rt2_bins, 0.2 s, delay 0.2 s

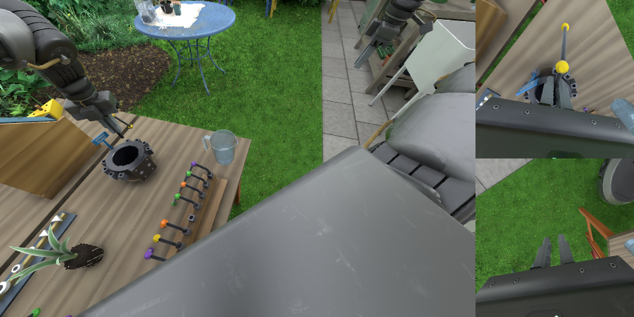R 396 -704 263, 12 7 -99, -53 84 0, 16. L 646 130 154, 0 0 -100, -21 -98 0, 7. Base. Camera 111 -36 553, 46 -28 -84, -51 -86 0

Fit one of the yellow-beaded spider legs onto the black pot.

0 128 128 128 128 128 128 218 128 128 128 128 128 128 255 128 128 128
